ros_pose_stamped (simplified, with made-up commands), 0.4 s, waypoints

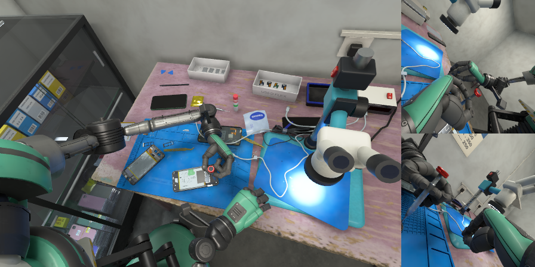R 495 46 49, 61 10 -79, 76 24 61, 0, tips 13 40 123, 21 48 125, 4 50 125, -12 51 122, -28 53 109. L 409 147 86, -81 -57 -14, -58 81 3, 0, tips 19 -38 106, 19 -54 107, 7 -45 63, -10 -43 56, -22 -41 51. Camera 362 -77 694, 13 52 -84, 88 -45 -15
right_pose: {position: {x: 0.4947, y: 0.0463, z: 0.0494}, orientation: {x: 0.570, y: 0.755, z: 0.235, w: 0.224}}
right_gripper: {position: 0.0000}
right_thumb: {thumb_x: 0.0131, thumb_y: 0.0396, thumb_z: 0.1231}
right_index: {index_x: 0.0211, index_y: 0.0484, index_z: 0.1249}
right_middle: {middle_x: 0.0042, middle_y: 0.0496, middle_z: 0.1250}
right_ring: {ring_x: -0.0123, ring_y: 0.0510, ring_z: 0.1218}
right_little: {little_x: -0.0278, little_y: 0.0528, little_z: 0.1092}
left_pose: {position: {x: 0.4090, y: 0.1470, z: 0.0862}, orientation: {x: 0.239, y: -0.716, z: 0.191, w: 0.628}}
left_gripper: {position: 0.0000}
left_thumb: {thumb_x: 0.0188, thumb_y: -0.0377, thumb_z: 0.1057}
left_index: {index_x: 0.0194, index_y: -0.0542, index_z: 0.1071}
left_middle: {middle_x: 0.0068, middle_y: -0.0453, middle_z: 0.0628}
left_ring: {ring_x: -0.0104, ring_y: -0.0429, ring_z: 0.0563}
left_little: {little_x: -0.0218, little_y: -0.0413, little_z: 0.0511}

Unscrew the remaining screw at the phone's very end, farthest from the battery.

right_pose: {position: {x: 0.4946, y: 0.0464, z: 0.0495}, orientation: {x: 0.570, y: 0.755, z: 0.235, w: 0.224}}
right_gripper: {position: 0.0002}
right_thumb: {thumb_x: 0.0147, thumb_y: 0.0424, thumb_z: 0.1227}
right_index: {index_x: 0.0211, index_y: 0.0505, index_z: 0.1250}
right_middle: {middle_x: 0.0043, middle_y: 0.0496, middle_z: 0.1246}
right_ring: {ring_x: -0.0123, ring_y: 0.0509, ring_z: 0.1218}
right_little: {little_x: -0.0277, little_y: 0.0534, little_z: 0.1092}
left_pose: {position: {x: 0.4068, y: 0.1497, z: 0.0846}, orientation: {x: 0.239, y: -0.715, z: 0.191, w: 0.628}}
left_thumb: {thumb_x: 0.0213, thumb_y: -0.0528, thumb_z: 0.0967}
left_index: {index_x: 0.0228, index_y: -0.0395, index_z: 0.0965}
left_middle: {middle_x: 0.0068, middle_y: -0.0449, middle_z: 0.0632}
left_ring: {ring_x: -0.0106, ring_y: -0.0426, ring_z: 0.0563}
left_little: {little_x: -0.0212, little_y: -0.0410, little_z: 0.0517}
